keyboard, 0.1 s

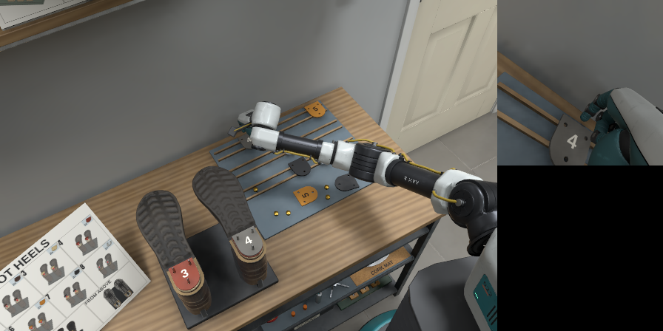R -83 1139 947, 0 100 0, -47 0 88, 46, tips 14 5 123, 15 89 124, 6 44 74, -10 40 66, -22 39 59. Base. Camera 1956, -6 81 59, 100 7 0

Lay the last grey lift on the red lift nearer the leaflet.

> f4
